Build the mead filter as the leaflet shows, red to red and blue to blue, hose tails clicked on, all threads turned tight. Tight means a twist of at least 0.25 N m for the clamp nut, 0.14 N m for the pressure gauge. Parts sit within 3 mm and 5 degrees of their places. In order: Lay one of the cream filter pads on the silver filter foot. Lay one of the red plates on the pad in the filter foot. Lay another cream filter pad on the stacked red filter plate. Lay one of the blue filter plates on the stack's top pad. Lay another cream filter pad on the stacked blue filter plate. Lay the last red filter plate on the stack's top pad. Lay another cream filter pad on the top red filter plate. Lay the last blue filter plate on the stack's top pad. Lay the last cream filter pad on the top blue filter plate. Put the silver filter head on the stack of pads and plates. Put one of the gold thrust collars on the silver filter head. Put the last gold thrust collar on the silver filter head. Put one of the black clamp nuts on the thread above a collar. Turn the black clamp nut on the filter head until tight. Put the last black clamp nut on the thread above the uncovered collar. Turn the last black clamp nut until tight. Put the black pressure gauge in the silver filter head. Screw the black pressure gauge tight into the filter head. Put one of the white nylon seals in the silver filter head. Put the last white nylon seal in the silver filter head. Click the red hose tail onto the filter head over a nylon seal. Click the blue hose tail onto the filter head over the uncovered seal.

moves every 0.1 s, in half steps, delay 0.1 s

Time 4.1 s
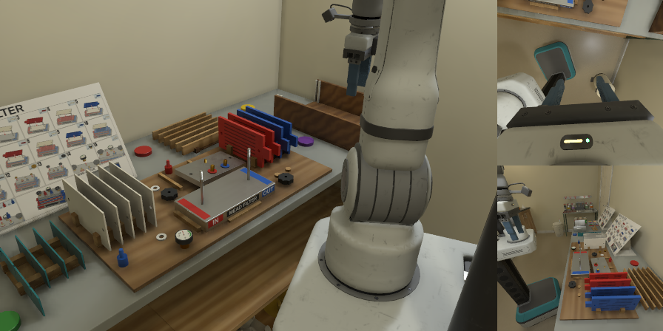C530 R560587489500600500555500584058e553486406

R400534498499504502486
R399534500499504502500
R401534503500504500487
R401536501
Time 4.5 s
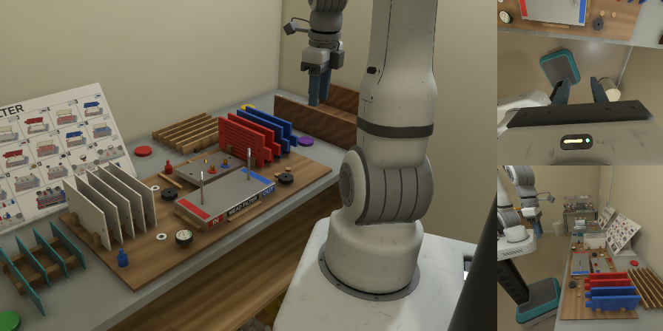C530 R539594489500600500558500582036e549487409

R401536501499502502491
R399534500
R399534500501502503500
R399534500502502501500
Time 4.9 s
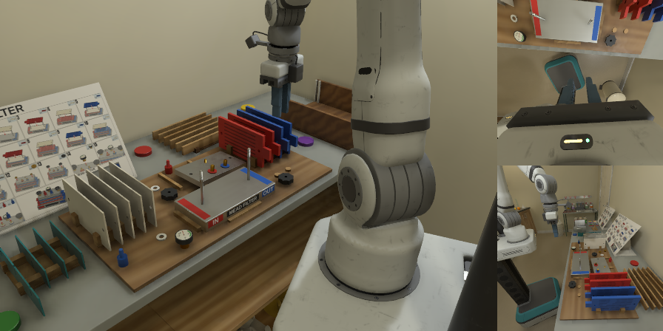C530 R517602489500600500559500581022e543489416

R401534501
R401534503499502502500
R399534502499504502500
R399534500
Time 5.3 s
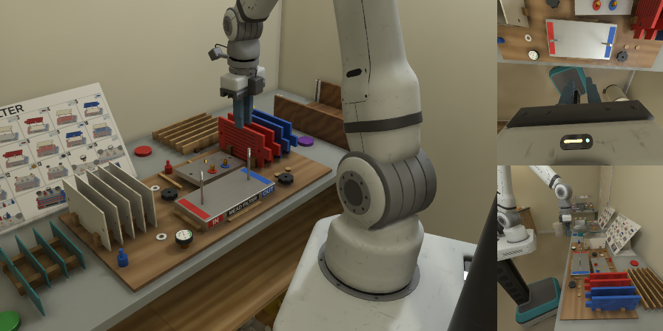C530 R495610489500600500561500580022e533493424

R399534500500502500500
R401536501501504503500
R401536501501506503500
R401534501499506502500
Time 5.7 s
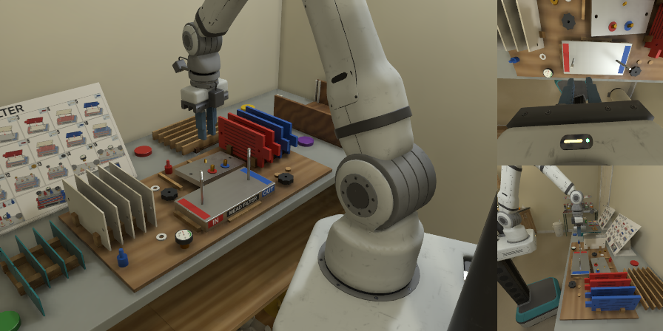C530 R474618489500600500563500578022e520499431

R399534500500504500500
R399534500500506500500
R402534499501506503500
R402534499501506503500
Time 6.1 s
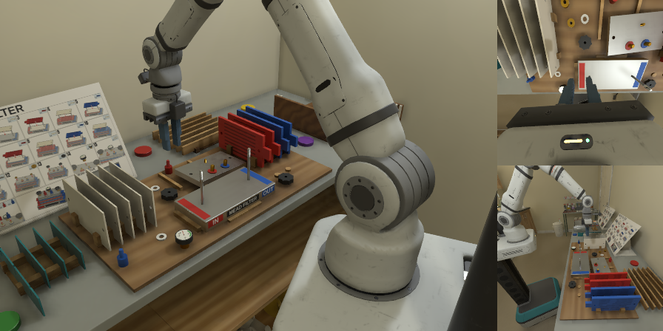C530 R452625489501600500566500575022e506509436

R402534499500508500500
R411536498500508500500
R425534499499506502500
R455528500501504503500
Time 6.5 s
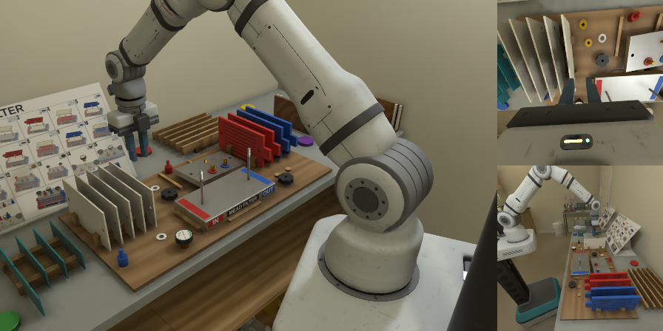C530 R432633488501600500570500571022e492521439

R478524500
R494516500
hold
R500500500
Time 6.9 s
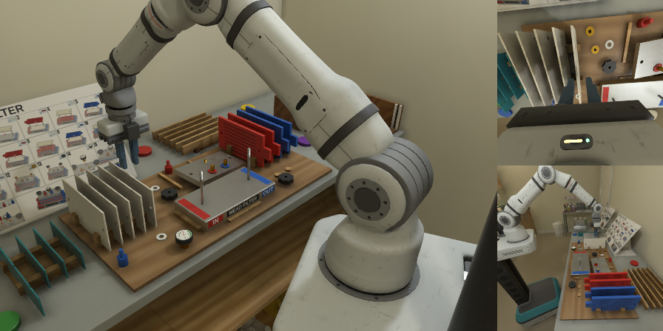C530 R427638488500600500571500570022e488526440

hold
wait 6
R501504496
R502510494
R502522488498502499500
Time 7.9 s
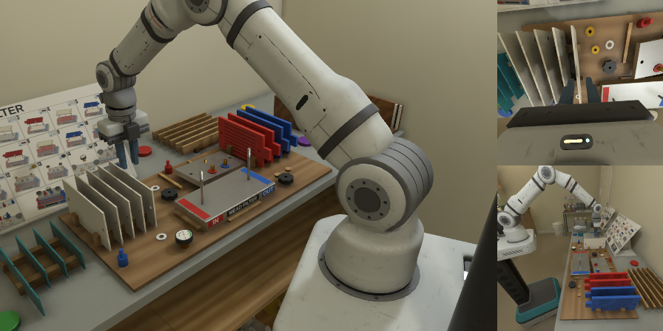C530 R427638488500600500571500570022e488526440

R503534486498502499495
R502542490
R500540494499500502494
R501528498
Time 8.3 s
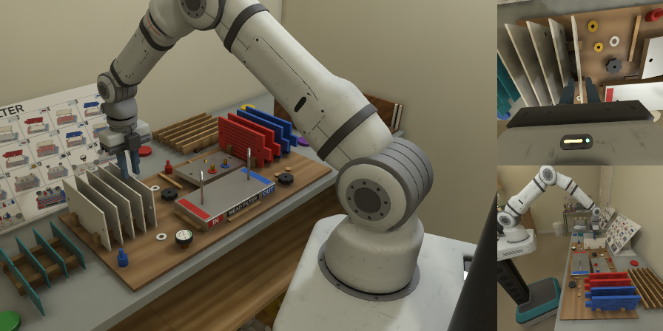C530 R428645486500600499572500570017e486529440

R503516499500500500500
R500506500
hold
R500500500
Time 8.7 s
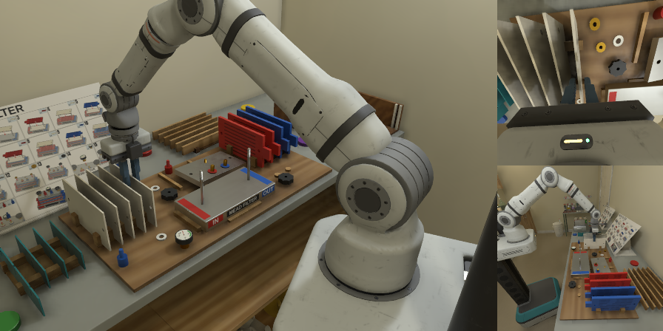C530 R428649486500600499572501570016e485531441

R500500500500500500484
hold
R500498500
hold
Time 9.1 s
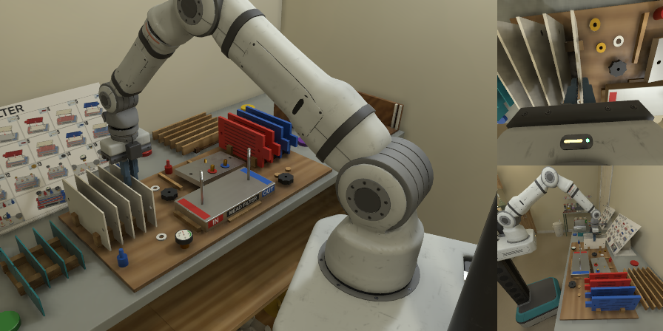C530 R427649486500600499572501570005e485531441

hold
hold
R500494500
R500486500
R503470499
